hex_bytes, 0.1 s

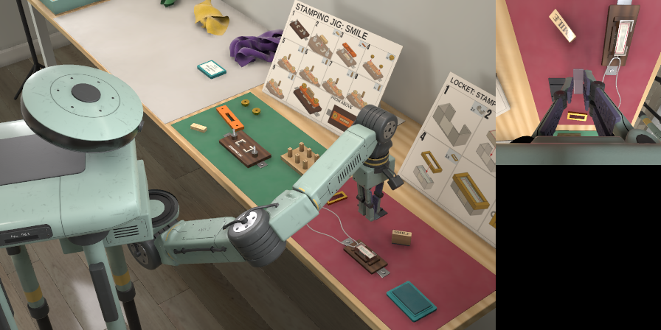R 228 1133 1248, 0 100 0, -83 0 -56, 16. Base. Camera 1199, -4 62 78, 100 6 0

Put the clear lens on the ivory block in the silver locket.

8AC8B8804800800800E95800800800
